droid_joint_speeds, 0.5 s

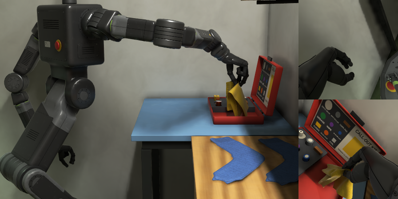R joints 52 83 -61 104 44 -55 65, 472 -516 954, 12 -6 -99, 86 -48 14, 0, tips 14 35 125, 24 47 125, 6 50 126, -10 43 56, -22 41 51. L joints -31 20 -37 58 -112 -47 152, 71 254 488, 28 5 -96, -95 -16 -28, 16, tips 15 -31 124, 23 -62 125, 7 -63 125, -10 -40 66, -21 -39 59. Torso joints 327. Base. Camera -880 -1613 1274, 61 76 -22, 78 -63 -2

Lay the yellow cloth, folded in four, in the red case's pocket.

[0.02, -0.32, -0.16, -0.33, -0.61, -0.12, 0.56, 1.00, 0.000, 0.000, 0.000, 0.000, 0.000, 0.000, 0.000, 0.000, 0.000, 0.000, 0.000, 0.000, 0.000, 0.000, 0.000, 0.00, 0.00, 0.00, 0.01, 0.00, 0.00, 0.00, 0.83, 0.000, 0.000, 0.000, 0.000, 0.000, 0.000, 0.000, 0.000, 0.000, 0.000, 0.000, 0.000, 0.000, 0.000, 0.000, -0.001, 0.000, 0.000, 0.000]
